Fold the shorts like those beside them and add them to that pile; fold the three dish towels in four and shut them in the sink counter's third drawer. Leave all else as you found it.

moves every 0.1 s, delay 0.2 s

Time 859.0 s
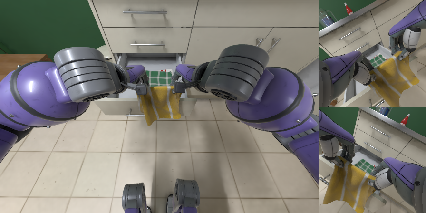C557 R513576316482598512487486598000t520544623i523558626m504552623r488550621e590569272 L485576315517598511487514402000t514457622i521442625m504442625r488444620e404561275 E500557

hold
hold
hold
R500501500
hold
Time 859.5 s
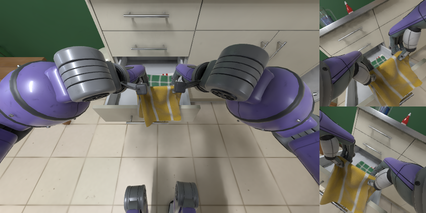C557 R513575316482598512487486598000t520544623i523558626m504552623r488550621e590569273 L485576315517598512487514402000t514457622i521442625m504442625r488444620e404561275 E500557

hold
hold
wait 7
R500505505 L500505506
R499510511 L499510511
R499513514 L499513514
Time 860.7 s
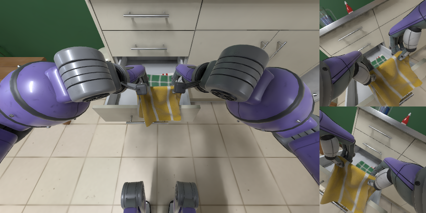C557 R513576316482598512487486598000t520544623i523558626m504552623r488550621e590569272 L485577316517598512487514402000t514457622i521442625m504442625r488444620e404562275 E500557

R499512514 L499512514
R499512513 L499512513
R499513513 L499512513
R499513513 L499512513
R500512513 L500512514
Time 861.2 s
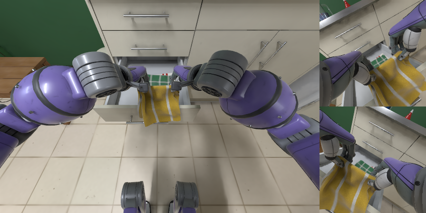C557 R513584324482598511487486598000t520544623i523558626m504552623r488550621e589571271 L485584324517598511487514402000t514457622i521442625m504442625r488444620e404564273 E500557

R500512514 L500512514
R500513515 L500513515
R500513516 L499513516
R500513516 L499513516
R500513515 L500513515e503501502
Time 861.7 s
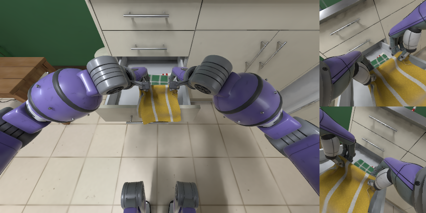C557 R513590331482598511487486598000t520544623i523558626m504552623r488550621e588573270 L485590331517598511487514402000t514457622i521442625m504442625r488444620e405566273 E500557

R500512514 L500512514
R500507509 L500507509
R500503504
hold
hold
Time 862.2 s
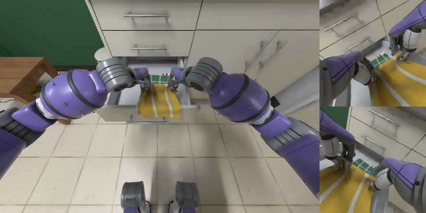C557 R512594337482598512487486598000t520544623i523558626m504552623r488550621e587574271 L485594336517598511487514402000t514457622i521442625m504442625r488444620e406566273 E500557

hold
hold
hold
hold
hold
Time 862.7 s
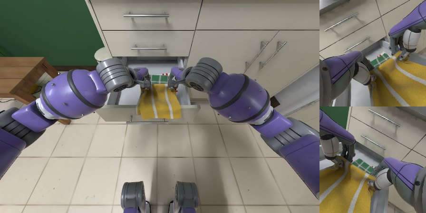C557 R512594337482598512487486598000t520544623i523558626m504552623r488550621e587574270 L485594336517598512487514402000t514457622i521442625m504442625r488444620e406566273 E500557

hold
hold
hold
hold
hold
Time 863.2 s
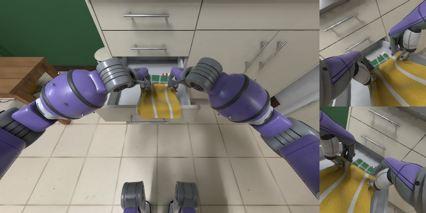C557 R513594337482598512487486598000t520544623i523558626m504552623r488550621e587574270 L485594336517598512487514402000t514457622i521442625m504442625r488444620e406566273 E500557

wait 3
R500505508 L500505509
R500510516e497498505 L500510517
R500512520e495498506 L500512520
R500511520 L500511519
R500511519 L500511519
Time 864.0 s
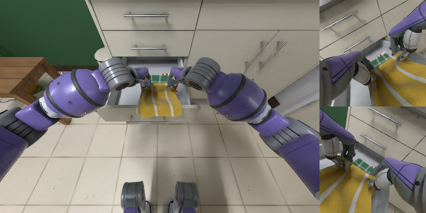C557 R513597341482598511487486598000t520544623i523558626m504552623r488550621e585574272 L484597341517598511487514402000t514457622i521442625m504442625r488444620e408567274 E500557

R501511519 L500512520
R500508518 L500508518
R500506516 L500505516
R500504515 L500503515
R500503514 L500504514
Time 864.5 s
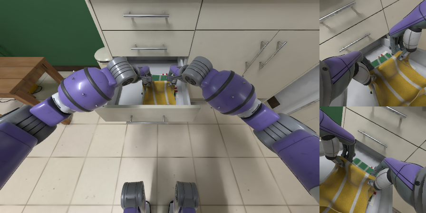C557 R512602351482598511487486598000t520544623i523558626m504552623r488550621e581574275 L485602351517598511487514402000t514457622i521442625m504442625r488444620e412568277 E500557

R500503514 L500504514
R500504514 L500504515e506496506
R500504515 L500503515
R500504515 L500503515
R500504516 L500504515
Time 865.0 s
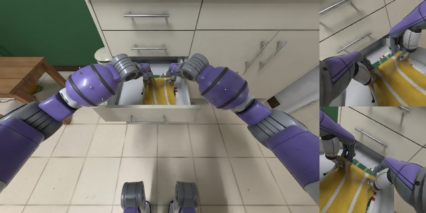C557 R512604359482598511487486598000t520544623i523558626m504552623r488550621e578573278 L485605359517598511487514402000t514457622i521442625m504442625r488444620e416567280 E500557

R500504516 L500504516
R501503517 L500504517
R500503518 L500504518
R500504518 L500504518
R500504517 L500504517
